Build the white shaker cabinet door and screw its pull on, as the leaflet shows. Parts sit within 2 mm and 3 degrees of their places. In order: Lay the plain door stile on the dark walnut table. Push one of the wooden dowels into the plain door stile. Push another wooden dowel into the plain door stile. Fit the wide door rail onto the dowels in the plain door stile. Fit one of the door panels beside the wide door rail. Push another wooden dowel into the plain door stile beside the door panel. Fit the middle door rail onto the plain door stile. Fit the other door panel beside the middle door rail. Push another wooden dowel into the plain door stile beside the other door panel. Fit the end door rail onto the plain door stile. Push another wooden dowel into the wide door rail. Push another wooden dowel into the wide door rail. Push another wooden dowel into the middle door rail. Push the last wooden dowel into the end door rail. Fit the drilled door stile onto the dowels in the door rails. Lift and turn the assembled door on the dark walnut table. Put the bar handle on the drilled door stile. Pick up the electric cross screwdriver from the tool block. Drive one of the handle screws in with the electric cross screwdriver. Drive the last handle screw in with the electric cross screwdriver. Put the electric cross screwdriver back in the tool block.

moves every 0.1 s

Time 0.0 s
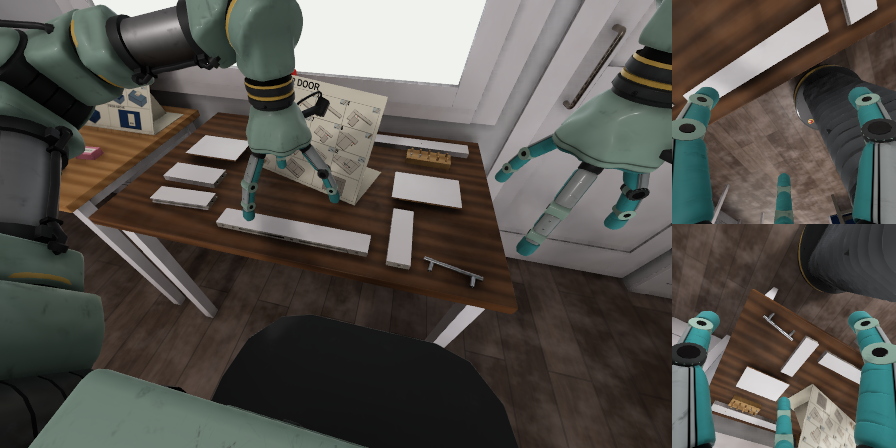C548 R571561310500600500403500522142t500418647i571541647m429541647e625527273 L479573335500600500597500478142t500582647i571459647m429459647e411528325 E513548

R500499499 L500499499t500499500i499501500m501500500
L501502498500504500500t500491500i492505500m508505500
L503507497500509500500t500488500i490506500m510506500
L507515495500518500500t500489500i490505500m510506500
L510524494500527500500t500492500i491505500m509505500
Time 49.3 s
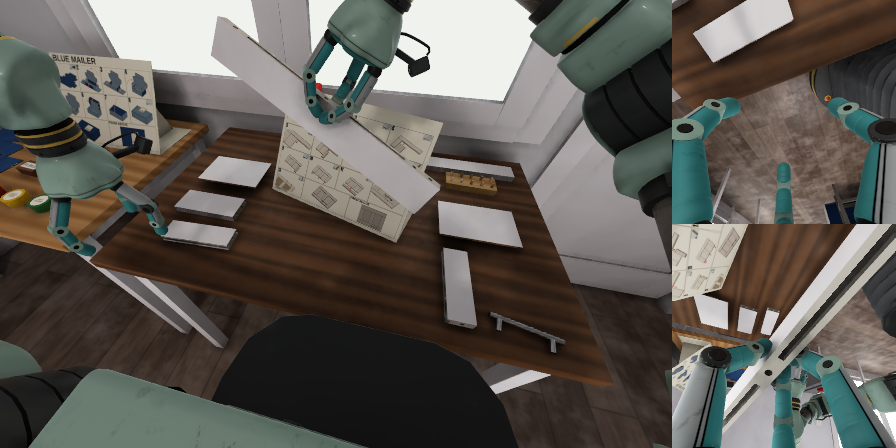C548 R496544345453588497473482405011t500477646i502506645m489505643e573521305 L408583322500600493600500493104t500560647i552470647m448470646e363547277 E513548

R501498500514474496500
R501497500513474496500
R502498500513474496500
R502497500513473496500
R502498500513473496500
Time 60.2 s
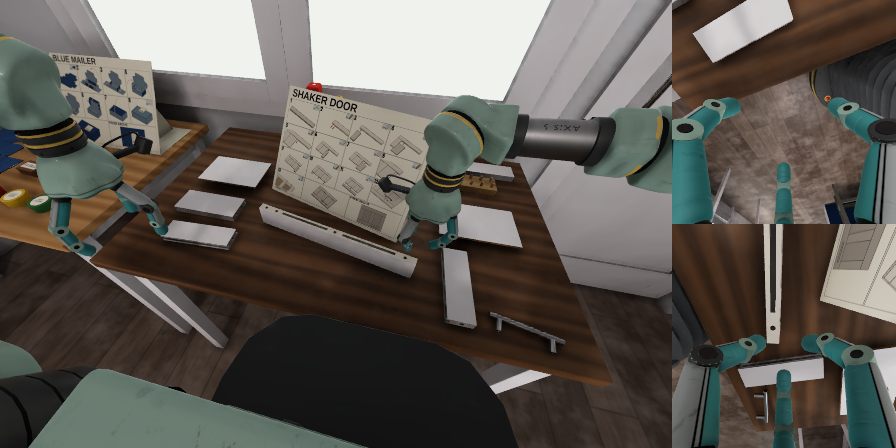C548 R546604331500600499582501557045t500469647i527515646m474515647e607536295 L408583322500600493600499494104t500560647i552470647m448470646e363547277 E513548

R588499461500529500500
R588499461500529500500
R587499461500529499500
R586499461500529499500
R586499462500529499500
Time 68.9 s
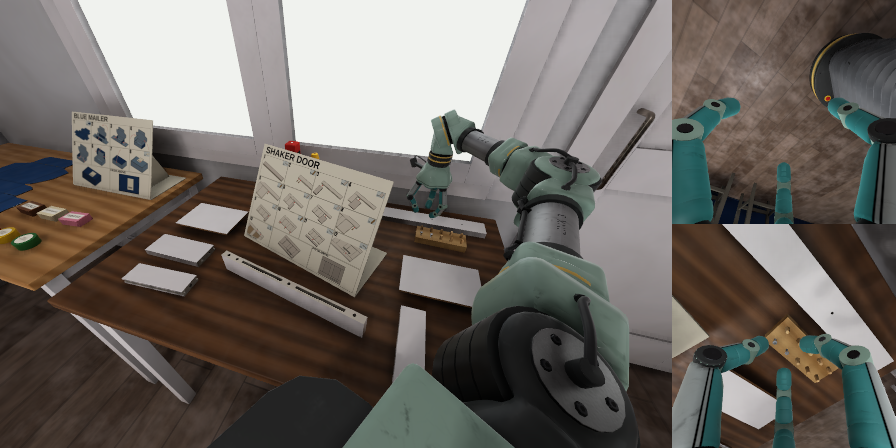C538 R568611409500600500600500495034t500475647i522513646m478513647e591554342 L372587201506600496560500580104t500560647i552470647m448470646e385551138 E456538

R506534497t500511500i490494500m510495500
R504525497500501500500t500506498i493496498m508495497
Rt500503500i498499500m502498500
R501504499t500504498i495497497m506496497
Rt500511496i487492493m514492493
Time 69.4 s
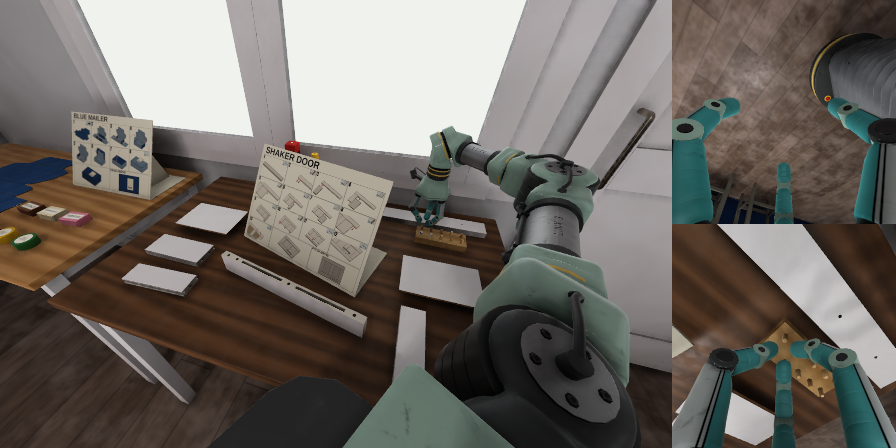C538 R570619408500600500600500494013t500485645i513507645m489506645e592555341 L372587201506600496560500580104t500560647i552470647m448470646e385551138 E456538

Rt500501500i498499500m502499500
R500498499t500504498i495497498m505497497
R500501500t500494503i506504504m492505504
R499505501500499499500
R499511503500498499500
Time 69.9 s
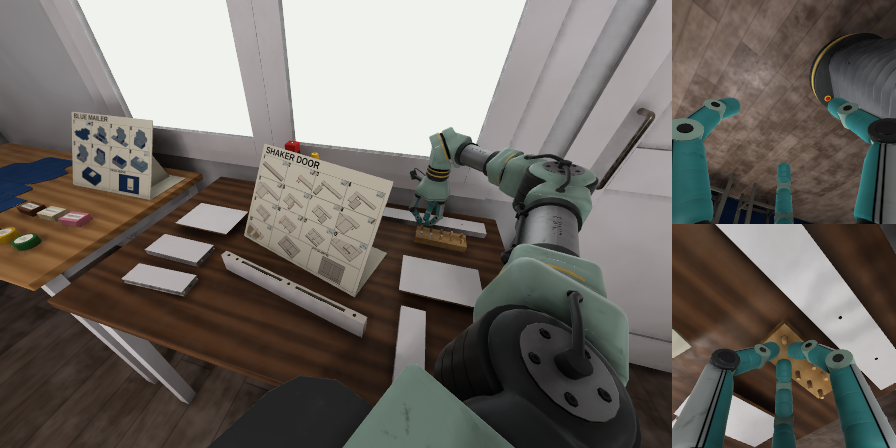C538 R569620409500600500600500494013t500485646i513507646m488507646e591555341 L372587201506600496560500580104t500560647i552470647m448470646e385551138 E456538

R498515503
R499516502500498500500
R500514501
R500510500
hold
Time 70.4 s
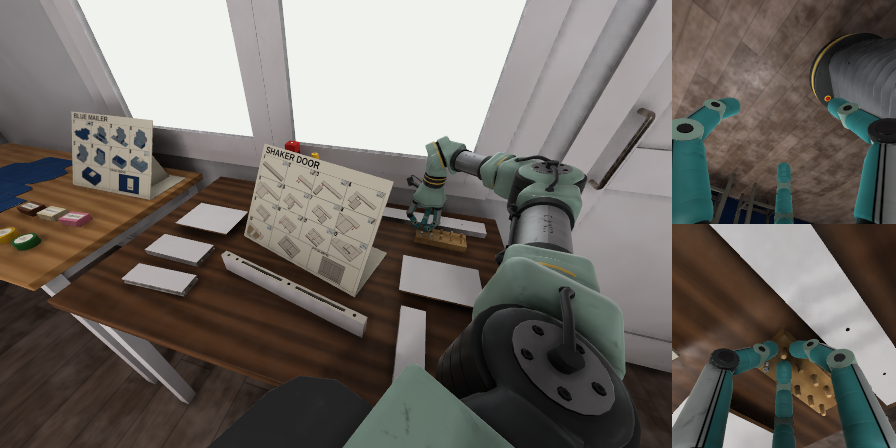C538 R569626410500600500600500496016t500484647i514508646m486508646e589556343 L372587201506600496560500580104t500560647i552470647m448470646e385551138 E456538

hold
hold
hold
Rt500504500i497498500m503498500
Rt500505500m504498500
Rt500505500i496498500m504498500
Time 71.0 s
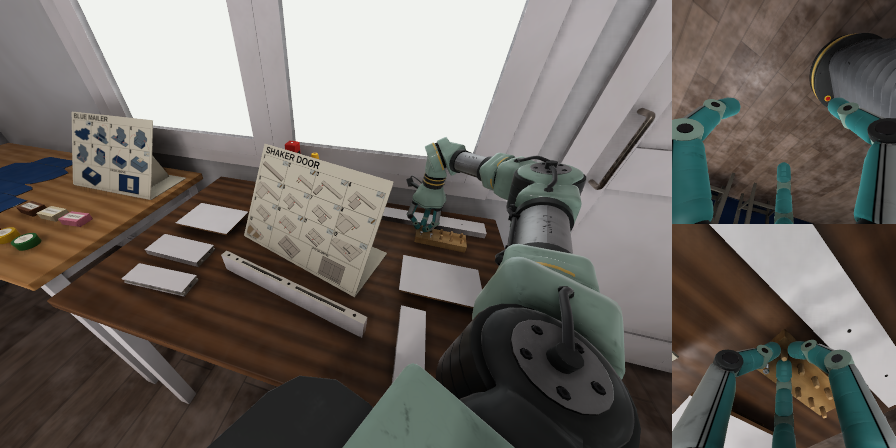C538 R569627410500600500600500496010t500488647i512506646m489507647e589556343 L372587201506600496560500580104t500560647i552470647m448470646e385551138 E456538

Rt500505500i496498500m504497500
Rt500505500i496498500m504497500
Rt500503500i496498500m505497500
Rt500503498i496498498m504498497
Rt500506496i492495495m508496494
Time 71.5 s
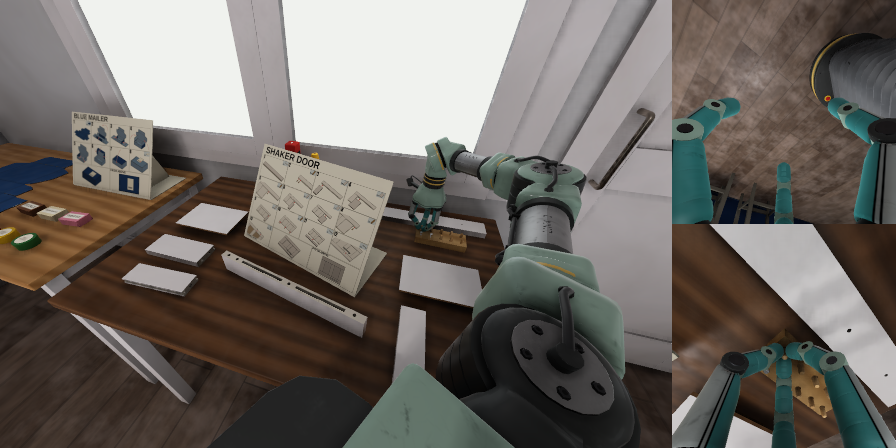C538 R569627410500600500600500496004t500491647i509505647m491505647e589556343 L372587201506600496560500580104t500560647i552470647m448470646e385551138 E456538

Ri492495494m509495494
hold
Rm508496496
Ri493496496
hold
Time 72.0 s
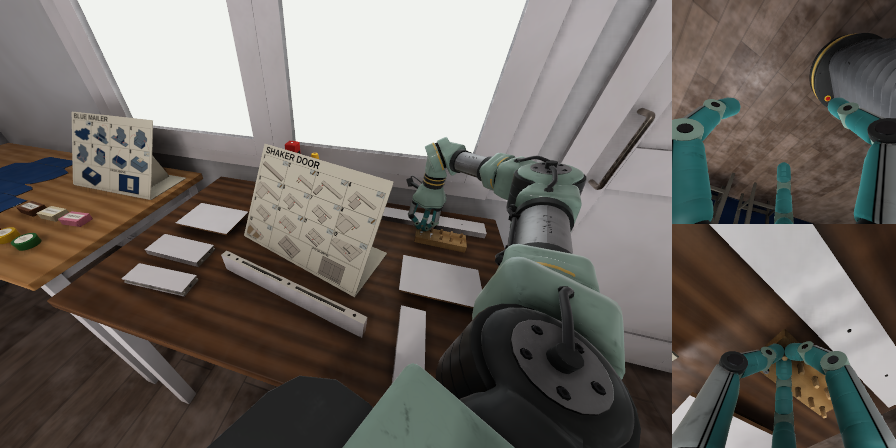C538 R569627410500600500600500496003t500491646i509505646m491505646e589556343 L372587201506600496560500580104t500560647i552470647m448470646e385551138 E456538

hold
hold
hold
hold
hold
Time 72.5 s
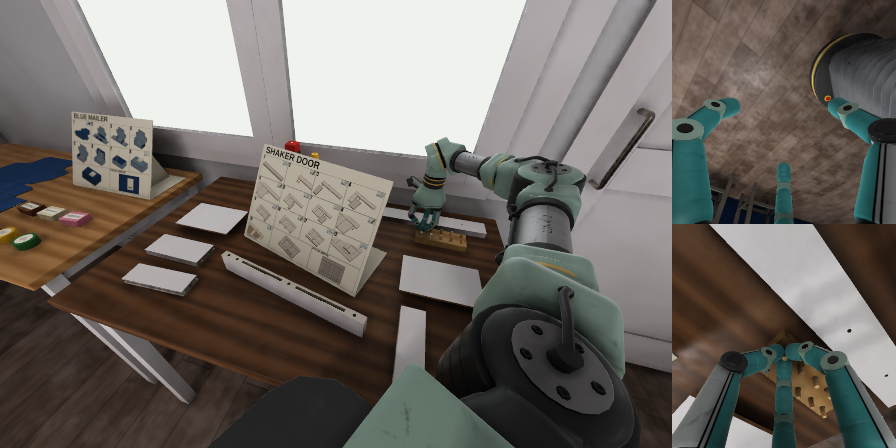C538 R569627410500600500600500496003t500491646i509505646m491505646e589556343 L372587201506600496560500580104t500560647i552470647m448470646e385551138 E456538

hold
hold
hold
hold
hold
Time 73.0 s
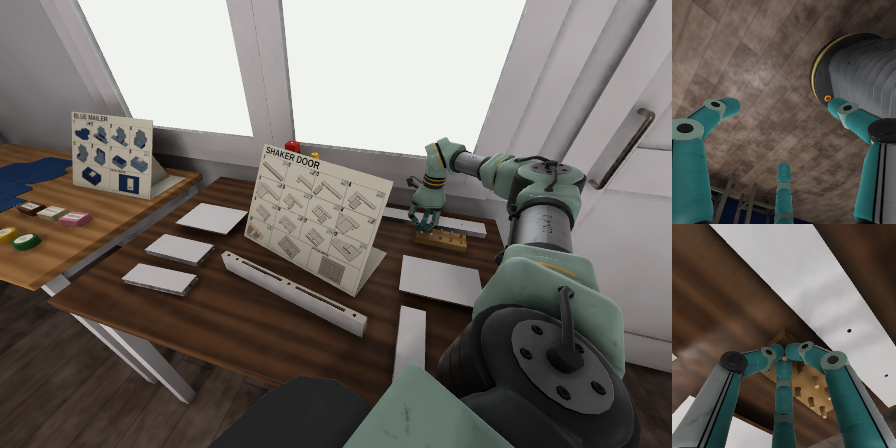C538 R569627410500600500600500496003t500491646i509505646m491505646e589556343 L372587201506600496560500580104t500560647i552470647m448470646e385551138 E456538

hold
hold
R501492499
R500483498
R498469498501501500500
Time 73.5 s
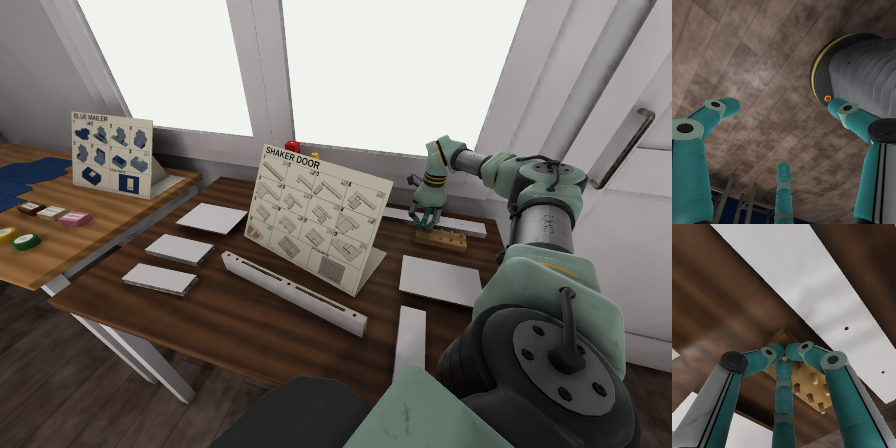C538 R569625409500600500600500496003t500491646i509505646m491505646e589556343 L372587201506600496560500580104t500560647i552470647m448470646e385551138 E456538

R493455497501502501500
R484441495500504500500
R476431492500506500500
R469424490500508500500
R466421490500509500500
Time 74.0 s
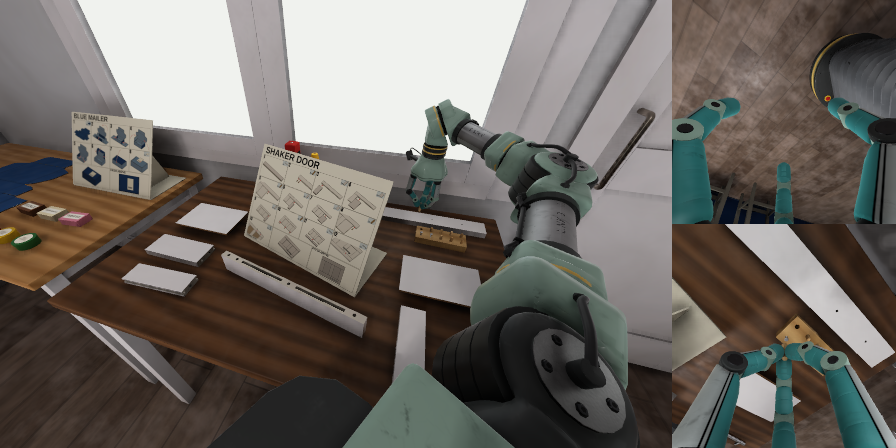C538 R562601407500600501599500490003t500491646i509505646m491505646e590552343 L372587201506600496560500580104t500560647i552470647m448470646e385551138 E456538

R465420489500509500500
R464420489499509500500e475464512
R462422488499509500500e473453509
R459424488499510500500e470445506
R453430485500513500500e468444504
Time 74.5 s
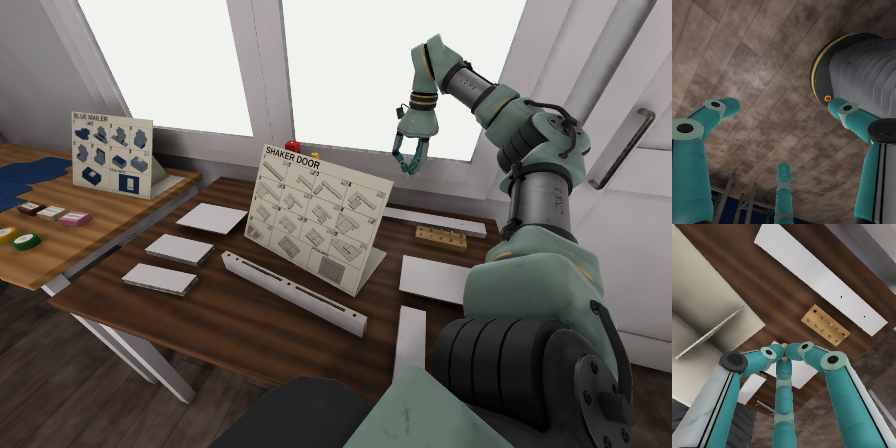C538 R547571403500600500597500477003t500491646i509505646m491505646e581539346 L372587201506600496560500580104t500560647i552470647m448470646e385551138 E456538

R445437483500515500500
R435452480500517500500
R427466479500519500500e457469508
R421481478500520500500
R418490477500520500500
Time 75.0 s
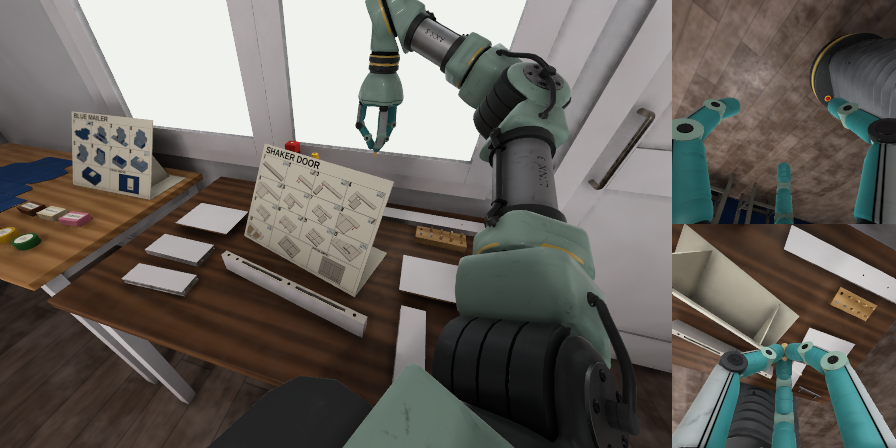C538 R520555396500600501589500454003t500491646i509505646m491505646e567523348 L372587201506600496560500580104t500560647i552470647m448470646e385551138 E456538

R418496477500520500500
R418498476500521500500
R418499476500521501500
R417499476500521501500
R417501477500521501500
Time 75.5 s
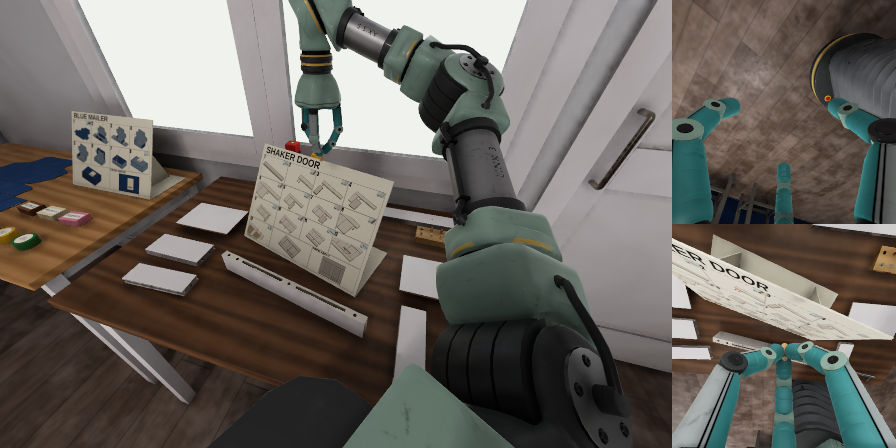C538 R487555387501600501573500432003t500491646i509505646m491505646e546521352 L373587200506600496560500580104t500560647i552470647m448470646e385551138 E456538

R418503477500521501500
R420512477500521501500
R423522478500520501500e431519501
R429537480500518501500
R437549482500516501500
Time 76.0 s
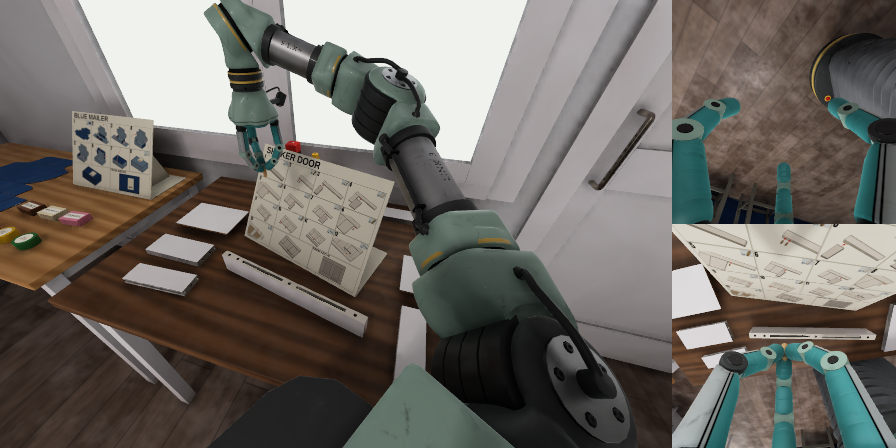C538 R457562379501600500552500415003t500491646i509505646m491505646e520525353 L373587200506600496560500580104t500560647i552470647m448470646e386551138 E456538

R447561485500514501500
R455568487500512501500
R460573488500511501500
R462574489500510501500
R463574489500510500500
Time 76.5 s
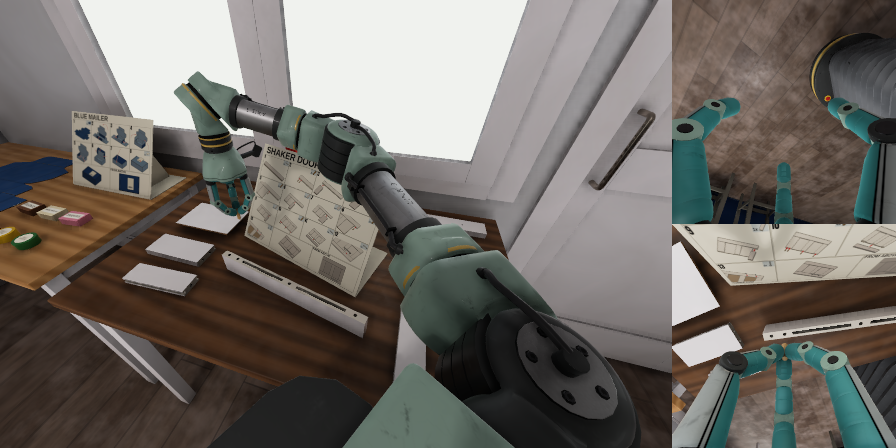C538 R438590374501600500538500407003t500491646i509505646m491505646e506543354 L373587200506600496560500580104t500560647i552470647m448470646e386551138 E456538

R465571490500509500500
R471561491500508500500
R478548493500506501500
R487529495
R494514498
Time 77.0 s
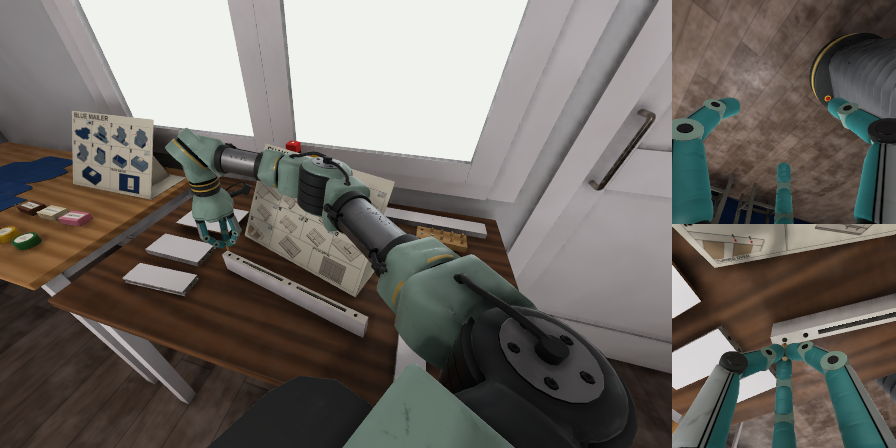C538 R428610371501600500529499404003t500491646i509505646m491505646e496557350 L373587200506600496560499580104t500560647i552470647m448470646e386551138 E456538

Ri493497496m508495495
R501500500
hold
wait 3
R503499500
hold
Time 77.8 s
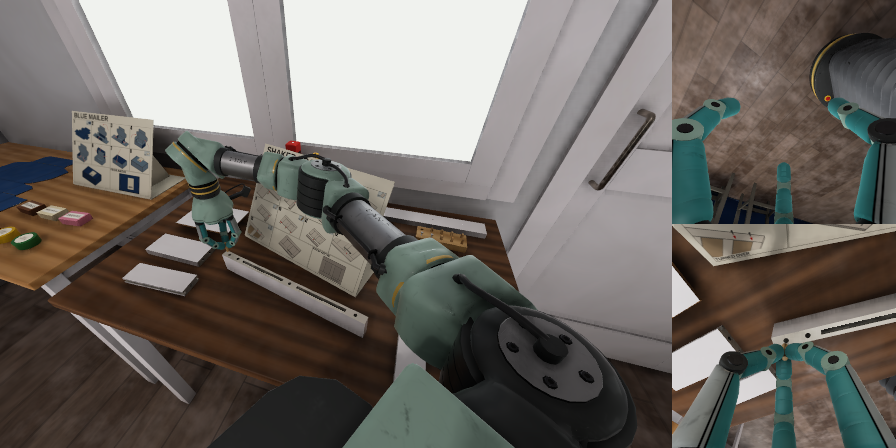C538 R428611371500600500529500404003t500491646i509505646m491505646e495558350 L373587200506600496560499580104t500560647i552470647m448470646e386551138 E456538

hold
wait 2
R502500500
R502502499
R502504499e497508498
R502505499
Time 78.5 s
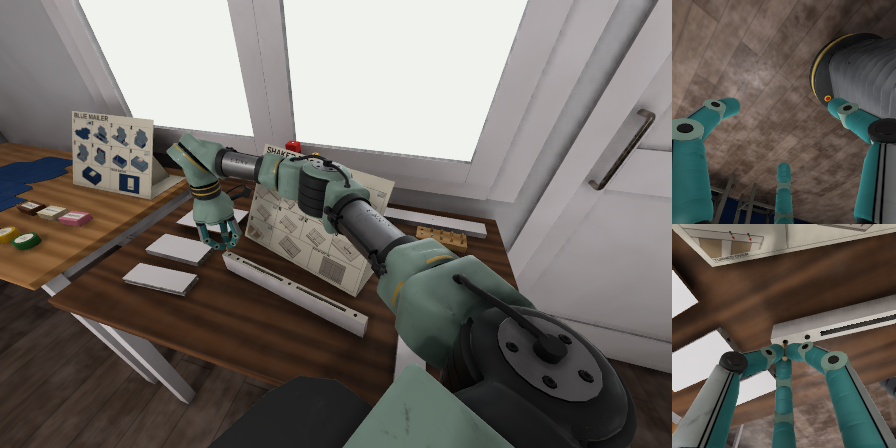C538 R428612371500600500529500404003t500491646i509505646m491505646e496559350 L373587200506600496560499580104t500560647i552470647m448470646e386551138 E456538

R502506499
R502505499
R501504499
hold
R501502499
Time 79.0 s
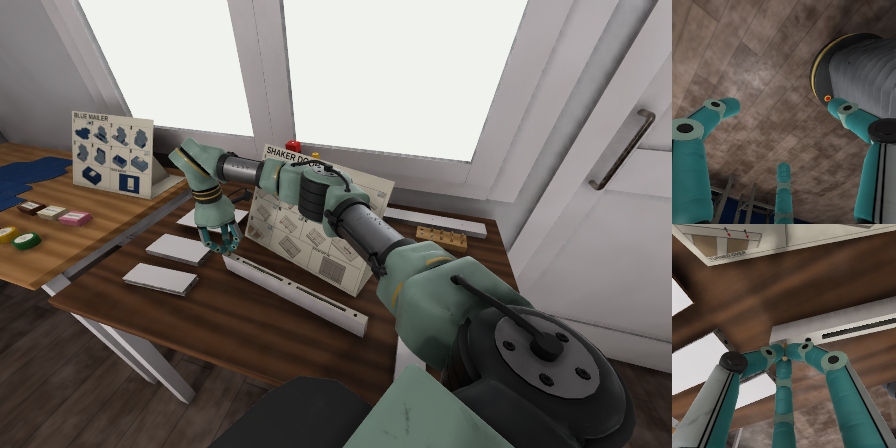C538 R428614371500600500529500404003t500491646i509505646m491505646e496562350 L373587200506600496560499580104t500560647i552470647m448470646e386551138 E456538

R502502499
R502502499
R502502500
hold
hold
Rm508496496
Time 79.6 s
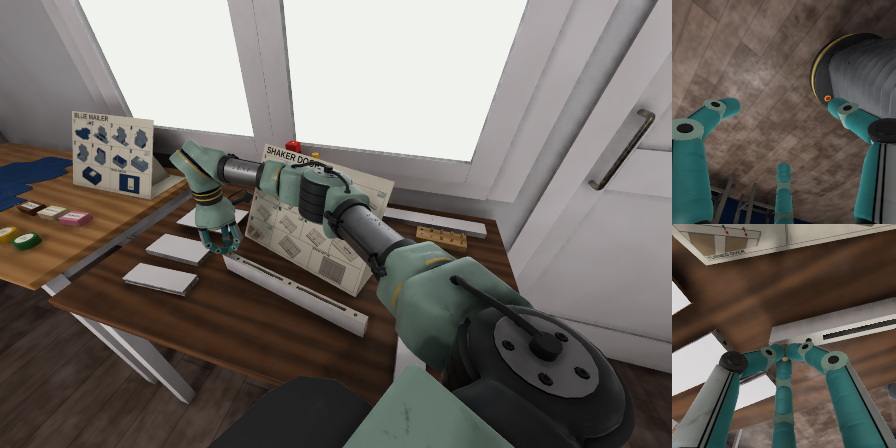C538 R428615371500600500529500404004t500491646i509505646m491505646e496562350 L373587200506600496560499580104t500560647i552470647m448470646e386551138 E456538

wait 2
Rt500503499i497498499m504498498
Rt500499500i500499500m500499500
Rt500498500i501501500m499501500
Rt500497500i502501500m498501500
Rt500497500i503502500m497502500
hold
Ri500500499
Rt500498500i499500500
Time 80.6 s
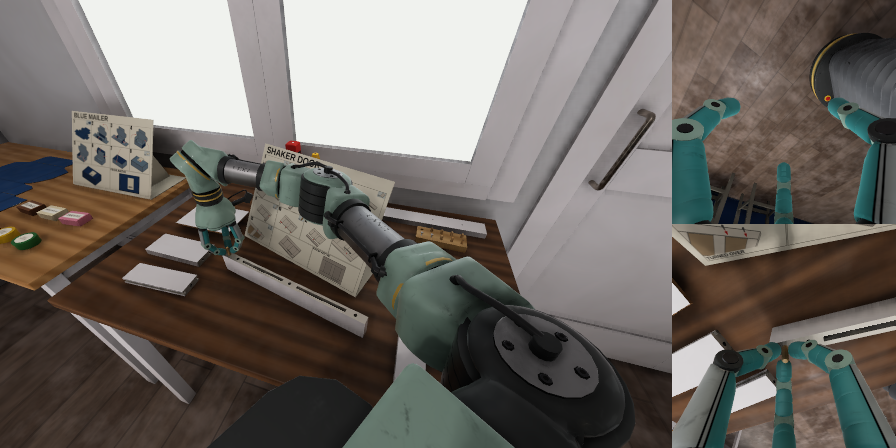C538 R428616371500600500529500404012t500486646i512507646m487507647e496562350 L373587200506600496560499580104t500560647i552470647m448470646e386551138 E456538

Ri500500501
hold
R501497500t500499500i501500500
R501494499i501500500
R502490499
R502488498
R502489499
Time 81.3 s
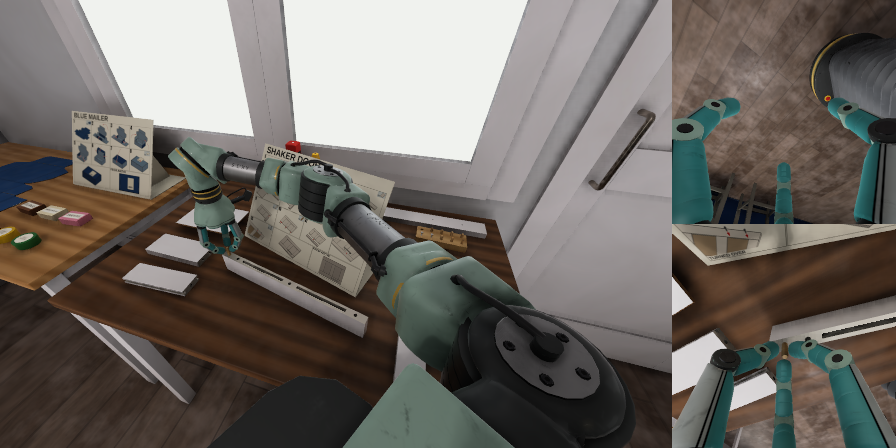C538 R428614371500600500529500404013t500485646i513507647m487507647e496561350 L373587200506600496560499580104t500560647i552470647m448470646e386551138 E456538

hold
hold
hold
hold
Rt500505500i496498500m505497500
hold
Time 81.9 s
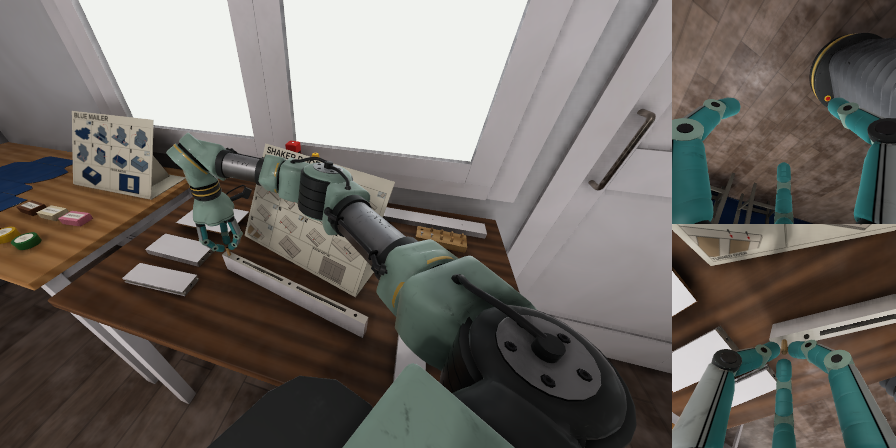C538 R428612370500600500529500404009t500488647i511506647m489506647e496560350 L373587200506600496560499580104t500560647i552470647m448470646e386551138 E456538

Rt500505500i495497500m505497500
Rt500505500i495497500m505497500
Rt500505500i495497500m505497500
Rt500505500i495497500
Rt500504498i494496497m507496497
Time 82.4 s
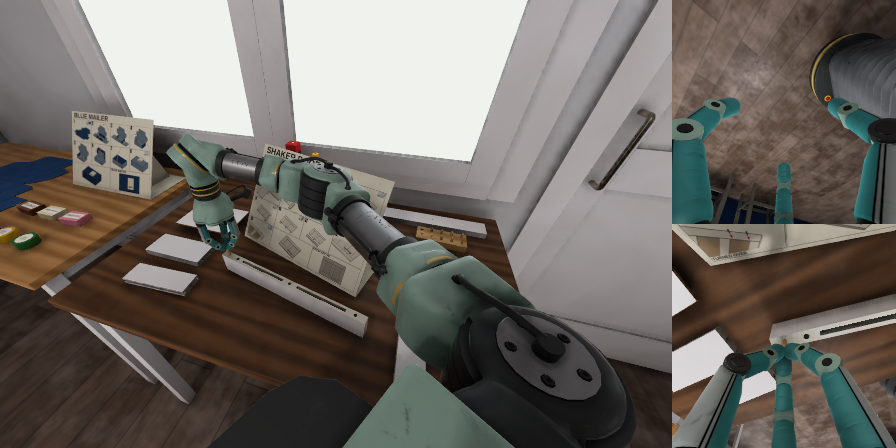C538 R428612370500600500529500404000t500492648i507504648m493504648e496560350 L373587200506600496560499580104t500560647i552470647m448470646e386551138 E456538

Rt500504497m507496496
Rt500506497i493496496m508495496
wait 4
R502501500
R502503500t500505497m507496495
R502506500
R502508500i495496496m506496496
